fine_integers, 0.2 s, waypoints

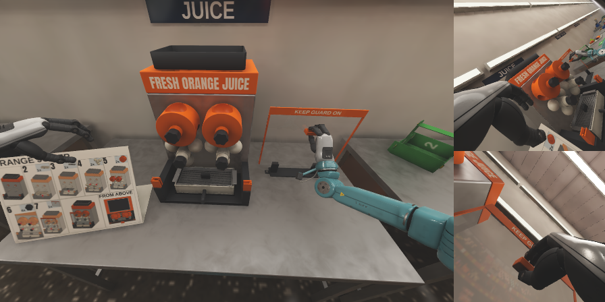R 699 -308 266, 100 1 -4, 4 0 100, 11, tips 15 31 124, 23 57 125, 5 57 125. L 463 409 344, 45 -35 -82, -65 50 -57, 54, tips 15 -13 125, 23 -81 125, 6 -81 126. Base. Head 3 39. Camera 166 4 593, 77 4 -63, 5 -100 0
69941,-30841,26640,12307,12422,11991,1054,1503,3149,12406,2307,5710,12476,541,5696,12467,46255,40929,34367,-12187,24842,-7802,5354,1532,-1274,12456,2350,-8117,12500,605,-8139,12555,0,0,0,483,6873

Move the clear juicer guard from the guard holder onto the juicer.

67979,-29563,30154,12029,12682,12351,15,1726,5489,11518,2153,4834,12180,547,4828,12068,46211,40965,34357,-12189,24839,-7802,5376,1497,-1219,12416,2344,-8120,12546,602,-8134,12559,-2,0,-1,463,6873
